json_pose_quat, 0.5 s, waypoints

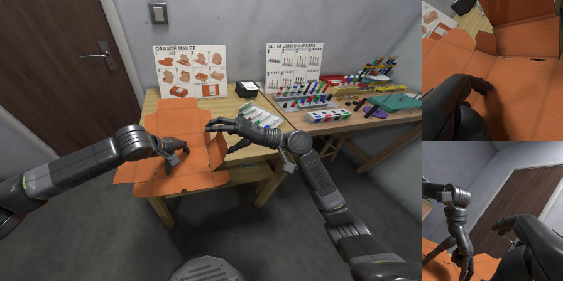R 459 -122 944, 32 74 -59, 24 54 81, 96, tips 14 -13 123, 24 106 124, 6 107 126, -10 40 66, -22 39 60. L 500 26 816, 2 -1 -100, -77 64 -2, 96, tips 15 12 123, 24 -106 124, 6 -106 125, -10 -40 67, -22 -39 60. Base. Head -12 36. Camera 157 -19 1266, 68 -17 -71, -21 -98 3
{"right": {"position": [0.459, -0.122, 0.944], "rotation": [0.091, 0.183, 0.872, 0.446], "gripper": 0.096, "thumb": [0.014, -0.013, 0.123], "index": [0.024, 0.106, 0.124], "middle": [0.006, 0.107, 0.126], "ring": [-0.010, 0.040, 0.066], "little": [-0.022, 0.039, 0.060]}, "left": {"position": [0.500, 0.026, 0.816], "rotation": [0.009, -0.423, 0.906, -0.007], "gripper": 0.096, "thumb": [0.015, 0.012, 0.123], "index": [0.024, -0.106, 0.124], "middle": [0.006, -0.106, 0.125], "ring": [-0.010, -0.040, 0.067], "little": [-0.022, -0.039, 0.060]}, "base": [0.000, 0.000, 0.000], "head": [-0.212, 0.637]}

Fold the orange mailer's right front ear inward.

{"right": {"position": [0.443, -0.119, 0.946], "rotation": [0.091, 0.167, 0.858, 0.477], "thumb": [0.017, -0.010, 0.124], "index": [0.024, 0.106, 0.125], "little": [-0.021, 0.039, 0.060]}, "left": {"position": [0.498, 0.030, 0.802], "rotation": [-0.007, -0.424, 0.905, 0.016], "gripper": 0.088, "middle": [0.006, -0.098, 0.127], "ring": [-0.010, -0.040, 0.066], "little": [-0.021, -0.039, 0.060]}, "head": [-0.211, 0.637]}
